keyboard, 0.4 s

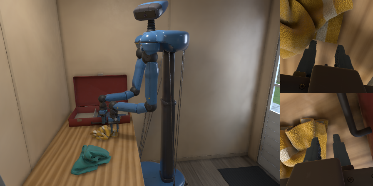R -344 712 1564, 0 100 0, 13 0 99, 26. L -227 725 1413, 0 100 -1, 99 0 12, 37. Base. Camera 785, -1 27 96, 100 2 0

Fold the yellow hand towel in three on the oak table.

R> a4 f12 e2 L> f14 w6
